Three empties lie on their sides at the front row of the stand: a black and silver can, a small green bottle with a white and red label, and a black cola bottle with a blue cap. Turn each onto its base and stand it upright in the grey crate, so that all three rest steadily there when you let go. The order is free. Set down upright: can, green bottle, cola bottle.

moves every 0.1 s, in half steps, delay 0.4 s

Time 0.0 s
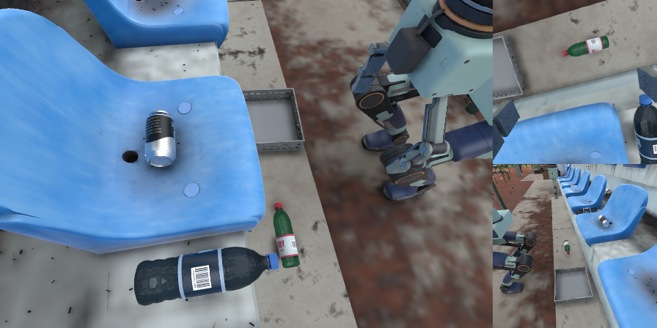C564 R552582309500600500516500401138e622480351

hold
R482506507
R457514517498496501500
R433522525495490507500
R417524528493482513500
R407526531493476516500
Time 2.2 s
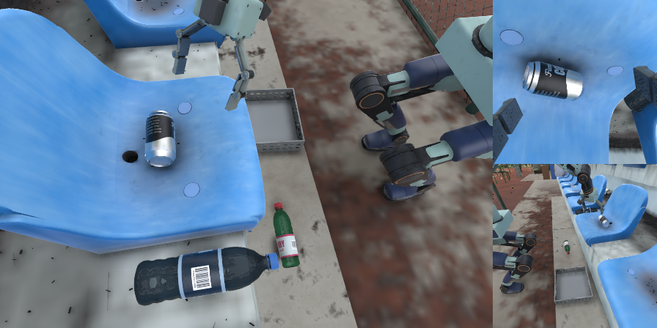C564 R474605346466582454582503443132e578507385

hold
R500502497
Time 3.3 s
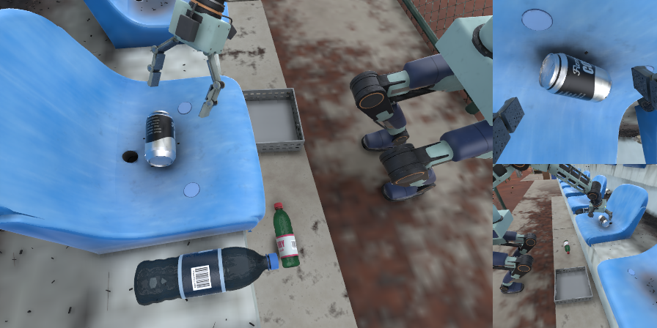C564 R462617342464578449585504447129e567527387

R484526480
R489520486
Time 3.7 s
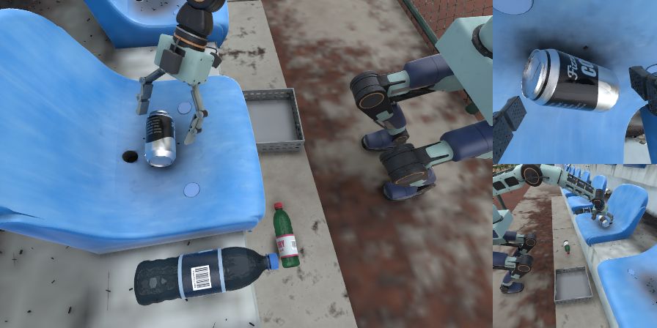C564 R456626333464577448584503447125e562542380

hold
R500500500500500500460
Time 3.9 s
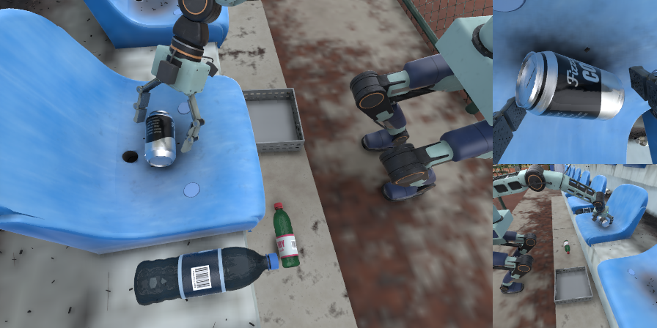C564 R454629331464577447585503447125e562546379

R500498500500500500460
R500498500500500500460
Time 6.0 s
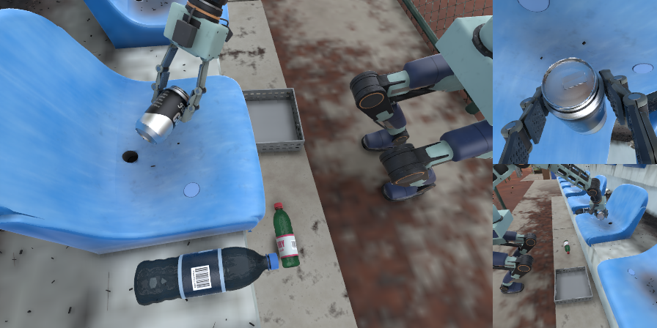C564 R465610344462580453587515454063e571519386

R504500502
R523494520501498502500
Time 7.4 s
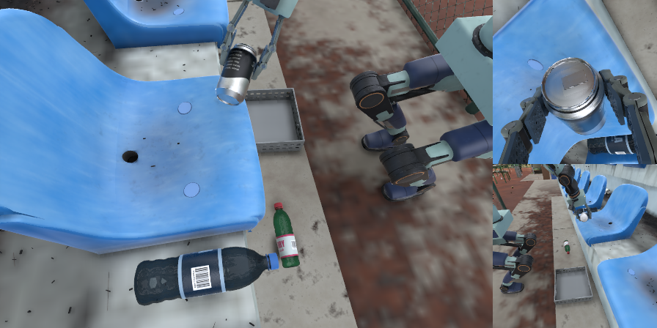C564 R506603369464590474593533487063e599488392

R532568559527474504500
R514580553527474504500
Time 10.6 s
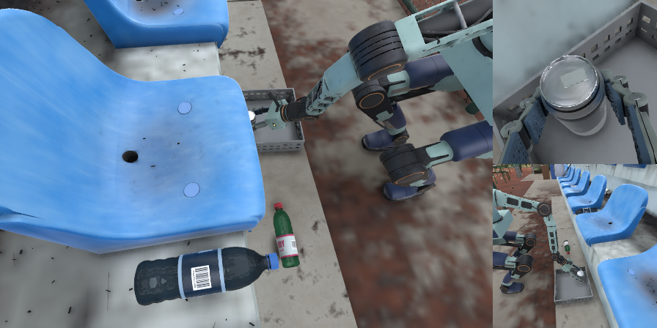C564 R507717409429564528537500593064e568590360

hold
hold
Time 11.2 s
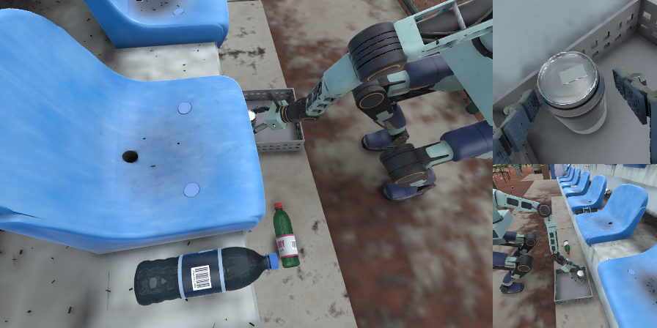C564 R507718408429565528537500593094e568591360

R536460481494502492500
R547446470487504487500
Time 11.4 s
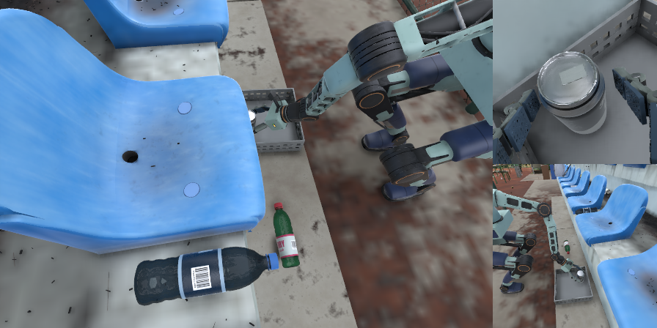C564 R508718408429565528537500593094e568590360

R546446458482508481500e480396501
R544456449478512476500e483390514
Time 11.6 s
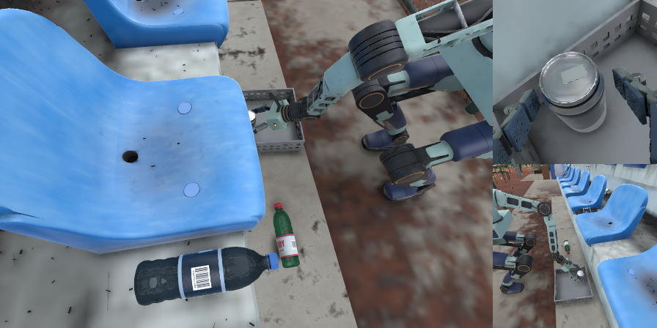C564 R510715408429565528537500593094e567587358

R538468442477514475500
R533476435476514473500
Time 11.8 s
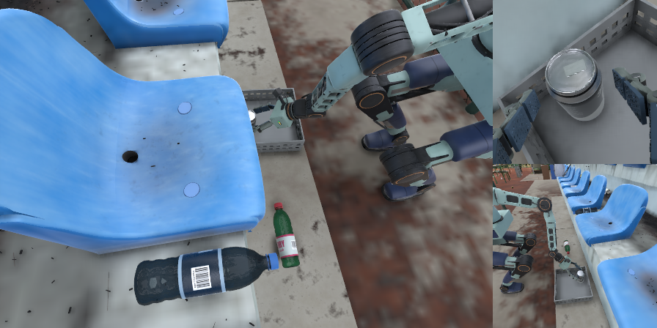C564 R516708403434571525539504592094e565578357

R527486432477516475500
R523492430477518475500
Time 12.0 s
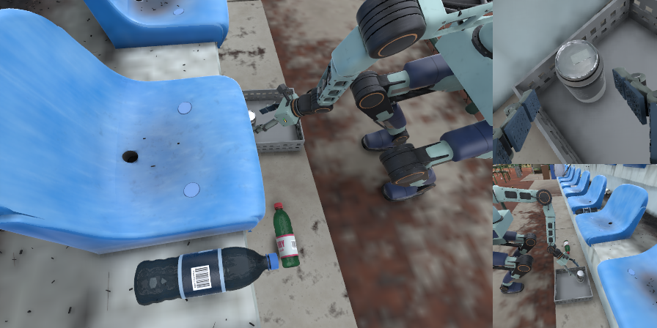C564 R520704399440577523543507590094e563566358

R519500431477518478500
R513502430475518479500
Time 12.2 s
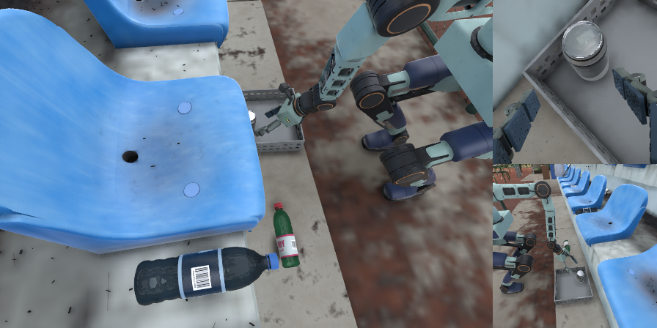C564 R523702392449584519548510587094e563557359

R511506430475520479500
R509506431477520480503
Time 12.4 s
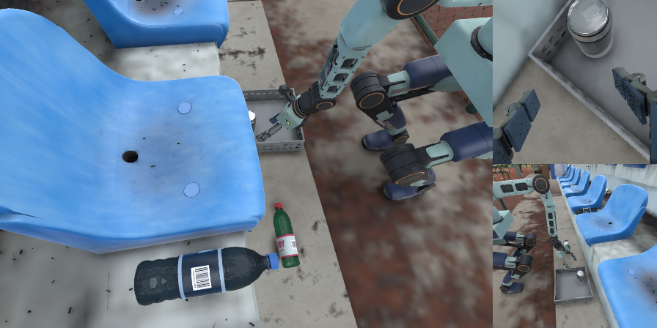C564 R526701384458590515555512582094e563552360

R511508430475520482500
R510508433473522483500
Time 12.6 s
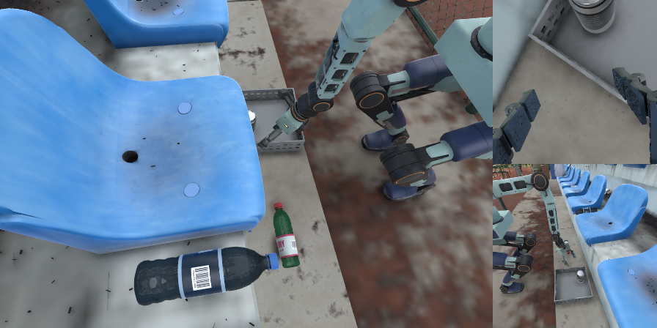C564 R528701375468594508564516575094e563549362

R512508434473522483500
R513508433475520484503
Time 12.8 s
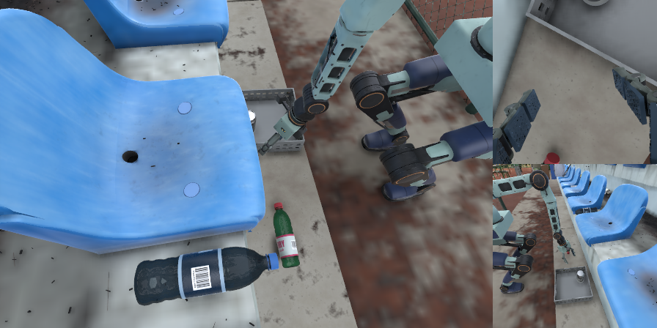C564 R529702369474596503569516570097e563548365

R514510435473518486500
R513510436470518485500
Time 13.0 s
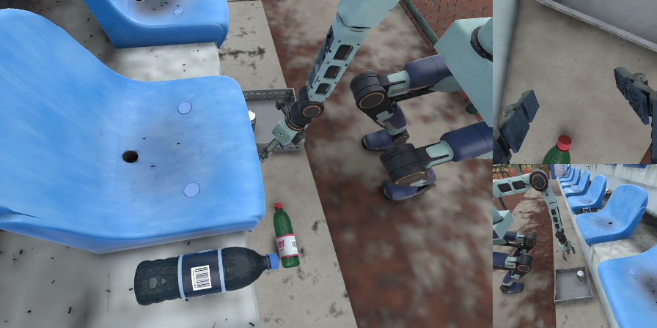C564 R530703359482598494578518560097e562548369

R511508437470518485500
R514510438472518487503
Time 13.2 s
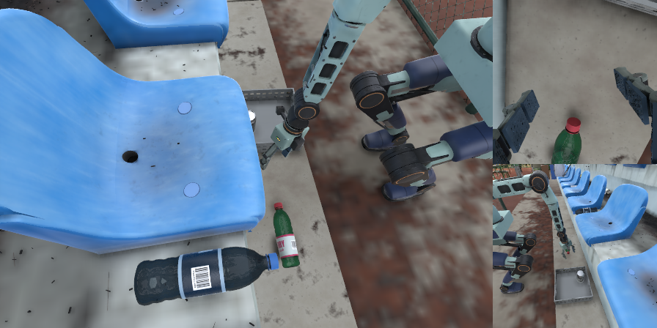C564 R532704352487598486583519553100e561550373

R516510436470516485500
R514510438470516485500e505560555
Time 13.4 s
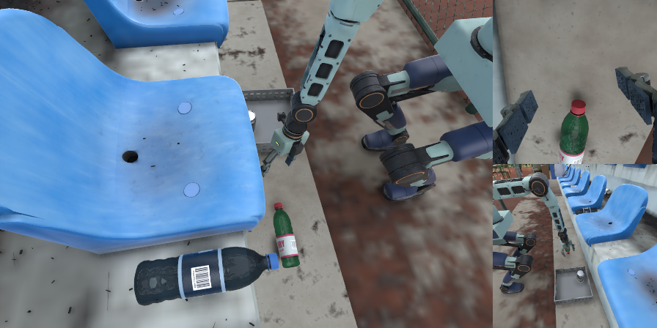C564 R533705347490597479586519546100e561553380

R514514438470514485500e509564547
R517518435468514485500e515574547
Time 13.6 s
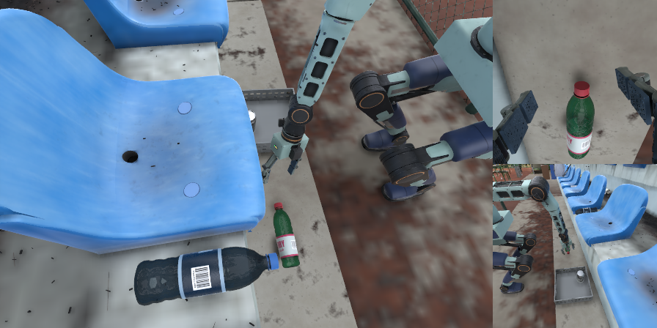C564 R535706338494594467591519536103e561558386

R518524429469512487500
R515530429474510487500
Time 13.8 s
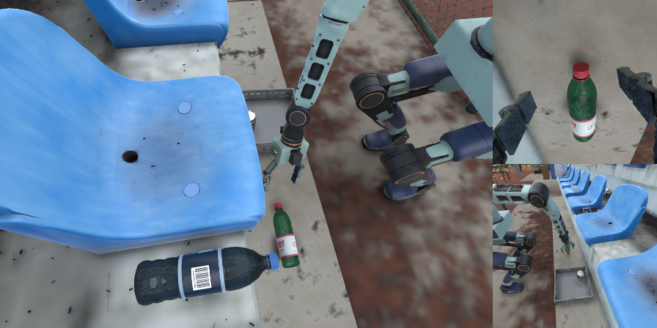C564 R536707333496591459594517531103e561563391

R512540442481506489500
R509542457
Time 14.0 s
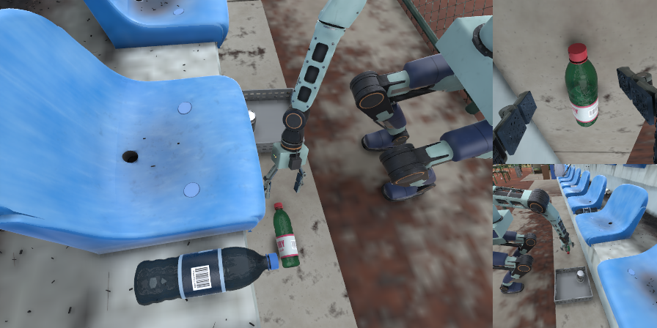C564 R538709325499586449596515524103e562571395

R505526478496500498500
R502508493
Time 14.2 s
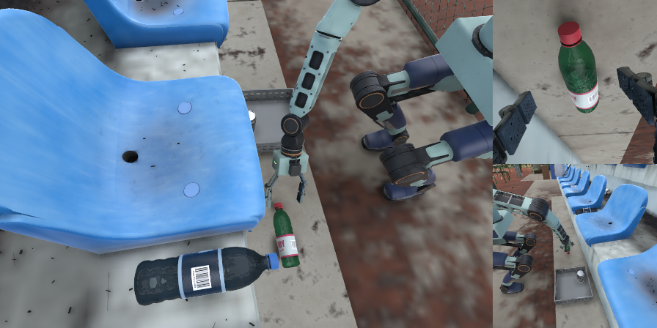C564 R540713316502579439598511518103e564580396

hold
hold
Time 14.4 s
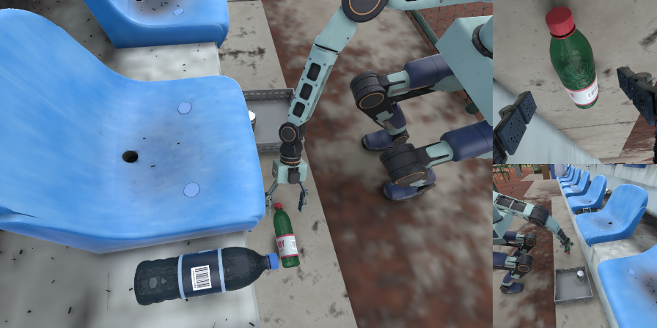C564 R540716312503578437598510517103e566587394

R500512474502502496500
R502526448504502492500
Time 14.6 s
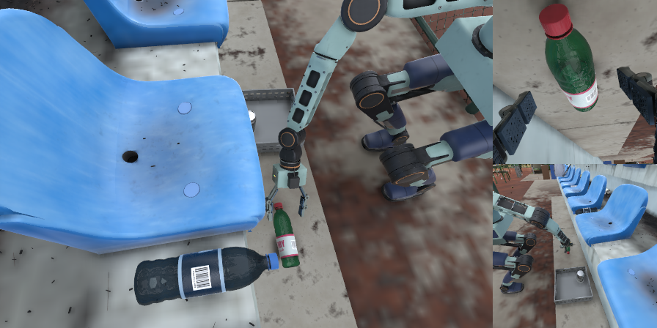C564 R541717312503577437598510517103e566589393

R506540437505502491500
R504546441505502491495
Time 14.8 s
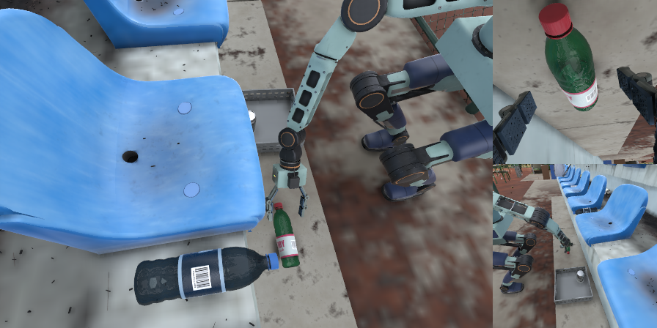C564 R541717311503577437598510517103e566589394

R504546451
R504538466
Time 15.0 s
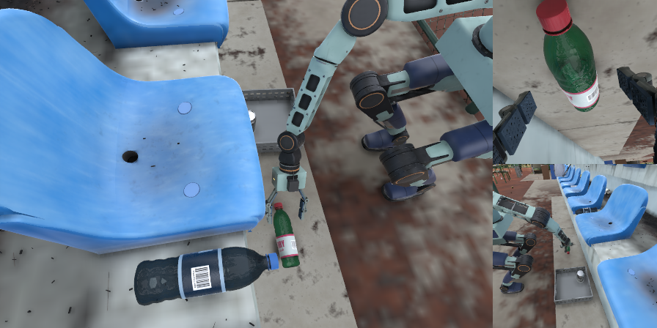C564 R541721304506578438598506517103e566591386

R502528478
R502518486
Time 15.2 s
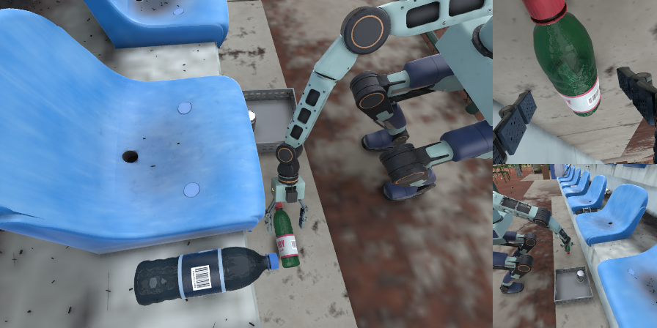C564 R541725299508579439599502516101e568596376

R499510493
hold
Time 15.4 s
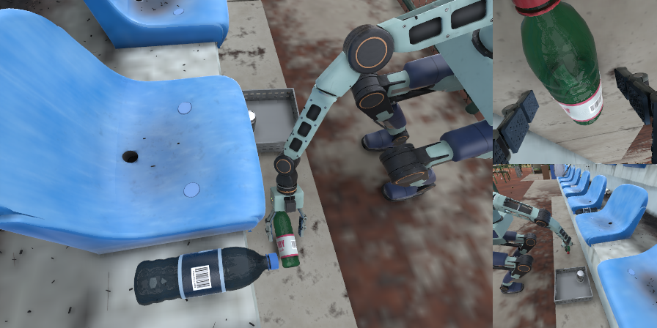C564 R542730295509579440599501516098e570601371

hold
R500498500500500500460
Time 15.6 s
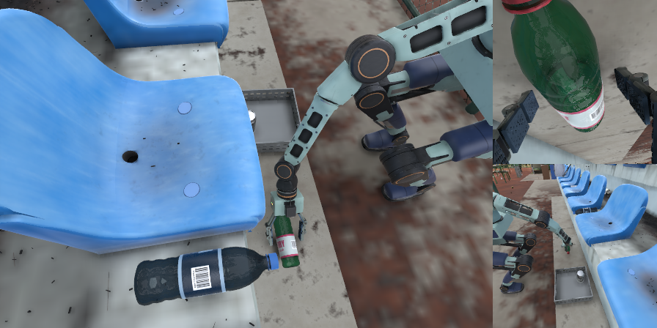C564 R542732293509579440599502516098e572603369

R500500500500500500460
R500500500500500500461
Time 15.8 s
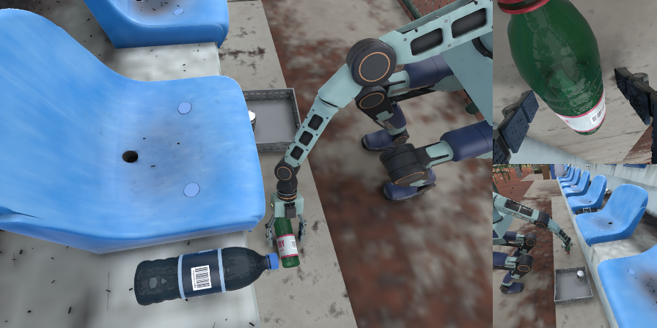C564 R542732293508579440599502516098e572604369

hold
hold
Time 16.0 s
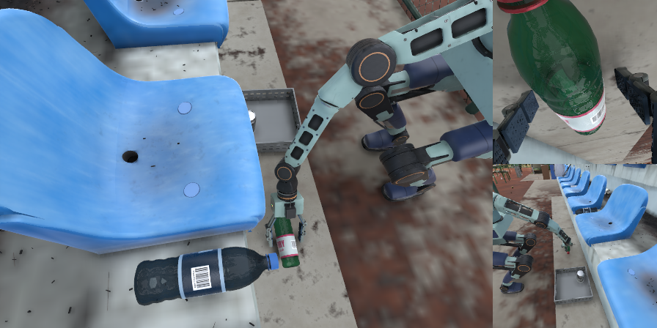C564 R542732293508579440599502516091e572604369

hold
hold
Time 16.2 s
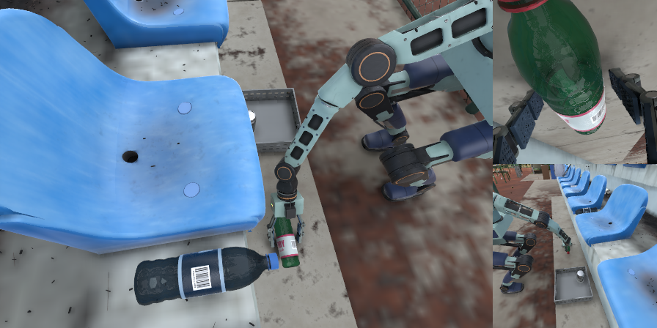C564 R542732293508579440599502516072e572604369

hold
R503488503
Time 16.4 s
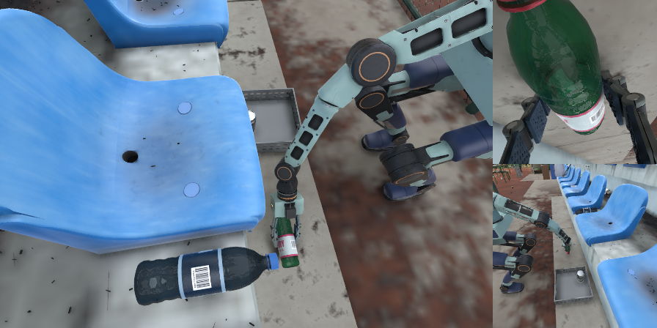C564 R542732293508579440599502516060e572604369

R505474506
R505454516503500503500
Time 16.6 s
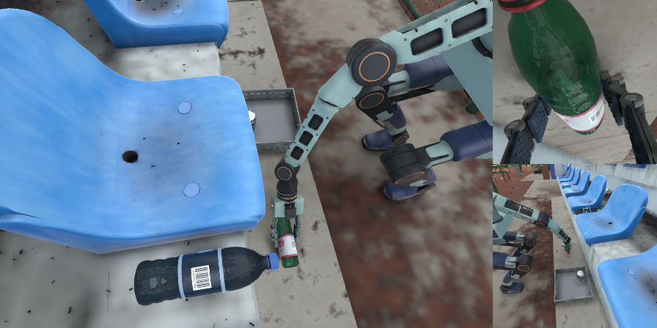C564 R542732293508579440599502516059e572604369

R508442532507500505500
R504436550511498507500
R505442560515498509500
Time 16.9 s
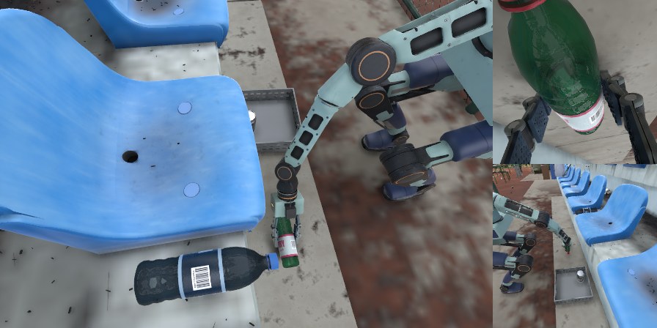C564 R542729294508579440599502516059e570601371

R501454558516498510500
R500468548513498510500
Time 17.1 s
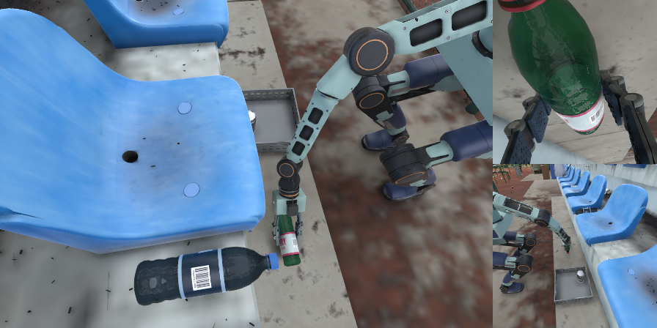C564 R543723297506581441599504516059e566592376

R500484528508498507500
hold
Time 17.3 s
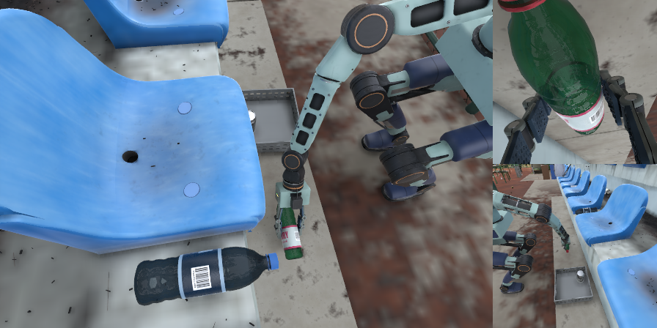C564 R544716304503584446598507516059e563582380

R500500500502500499500
hold
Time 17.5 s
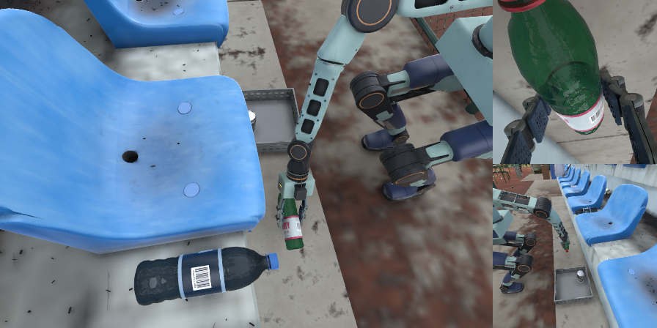C564 R544712309500587450598510517059e562575383

hold
R500486526
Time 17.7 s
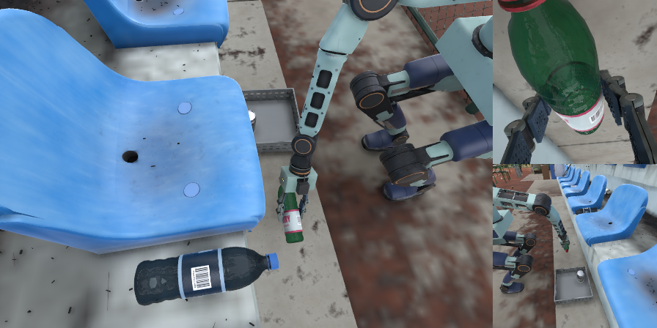C564 R544712310499587451598511518059e561574383

R498470555504498502500
R498462578511498507500
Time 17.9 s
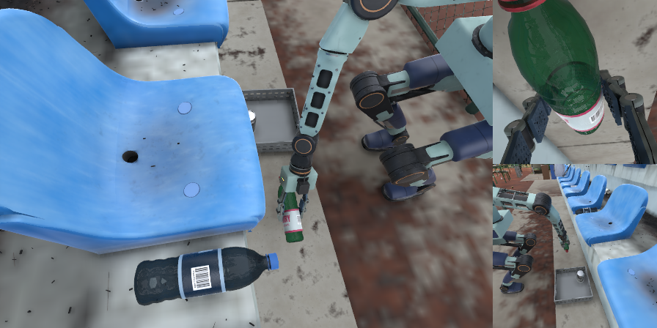C564 R543712310499588452598511518059e561573382

R500460590517498509500
R499460598523496510500
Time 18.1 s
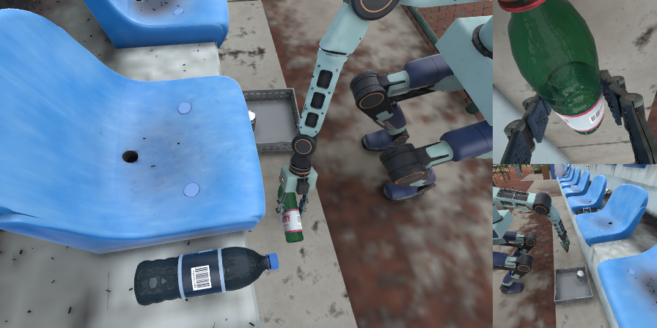C564 R544712311499588452598511518059e561572384

R499460601530494512500
R499464601531494513500
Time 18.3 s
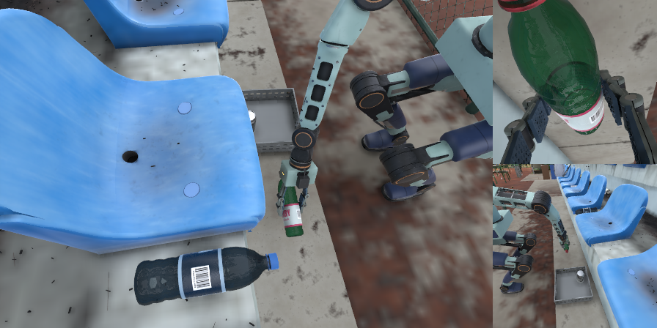C564 R543706321497589455597513519059e561565388

R498466604533494512500e508428463
R497472605533494512500e509442454
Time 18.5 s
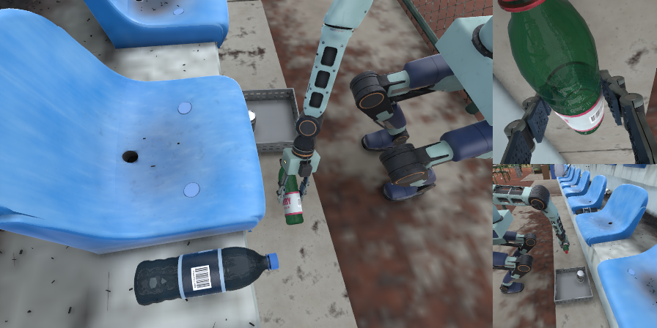C564 R543703329495592460597514520059e561556390

R494478607533494512500e509454444
R491482607534494511500e508468443
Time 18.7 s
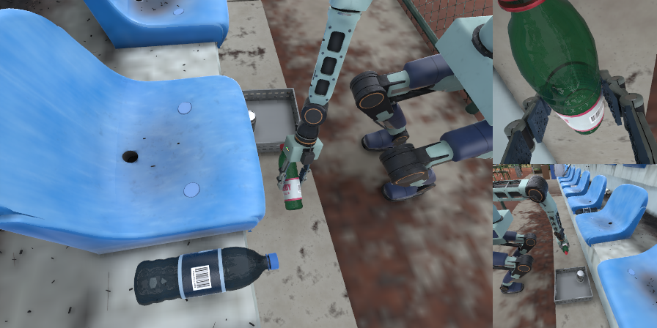C564 R543699340491595471596517524059e562547386

R491486607536494512500
R491490607536494512500
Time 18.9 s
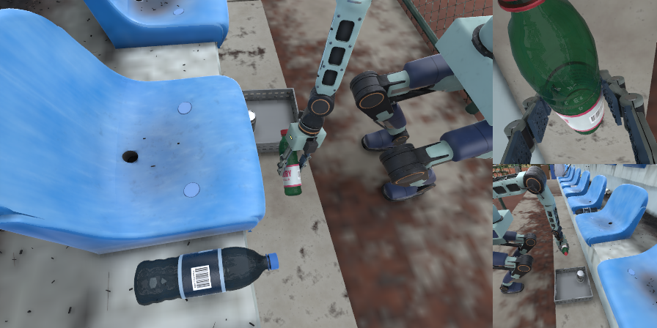C564 R543695351486597482594518528059e563541383

R489494608536494510500
R487496608536494510500
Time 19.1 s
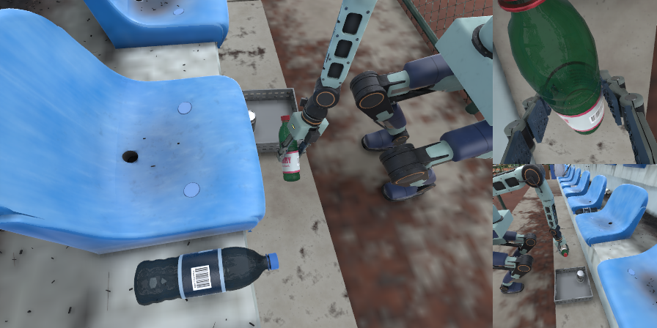C564 R542693363482598493593519532059e564537378

R487496608537494511500e500530449
R487500608537494511500e498542453
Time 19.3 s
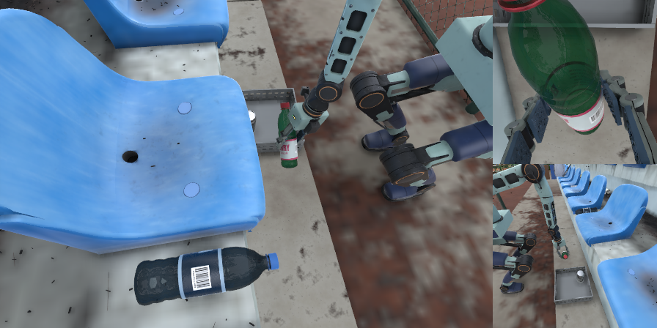C564 R542691375477597505591519537059e564536373

R487504608536494510500
R487510608536494510500
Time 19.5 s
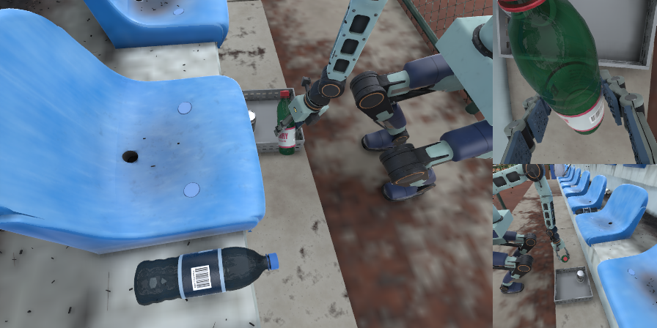C564 R540691387474595517589517541059e564537367

R486518604536496510500
R488534600539496510500
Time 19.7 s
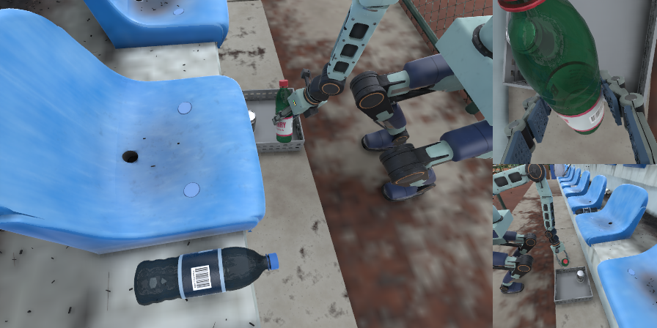C564 R539690399469591528588515546059e564541363

R488548591536498510500e515634458
R492562573532498508500e523636471
